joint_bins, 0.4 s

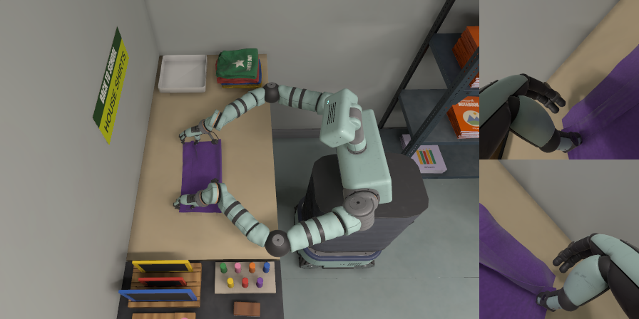R joints 90 49 -57 72 60 -67 69, 787 -184 822, 26 0 -97, 97 0 26, 41, tips 13 13 105, 18 66 105, 3 66 105. L joints 97 45 -67 73 60 -68 80, 782 131 822, 26 0 -97, -97 0 -26, 40, tips 13 -13 104, 18 -66 105, 4 -66 105. Torso joints 93. Base. Camera 543 697 2129, 1 -52 -86, -100 0 -1

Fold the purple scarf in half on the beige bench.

128 123 129 117 112 144 125 129 128 128 128 128 128 128 128 128 128 127 123 128 118 109 142 128 127 128 128 128 128 128 128 128 128 128 128 128 128 128
